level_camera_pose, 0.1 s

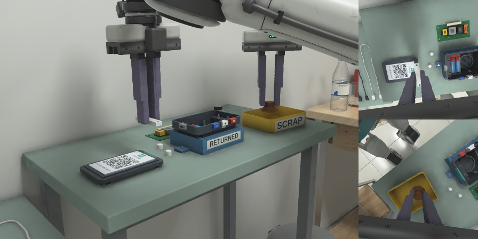R 211 189 863, 0 100 0, -100 0 8, 23. L -62 168 660, 0 100 0, 76 0 64, 13. Base. Camera 257, -1 26 97, 100 3 0
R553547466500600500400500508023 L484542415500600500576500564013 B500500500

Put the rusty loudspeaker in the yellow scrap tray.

R553552466500600500400500508000 L484542415500600500576500564000
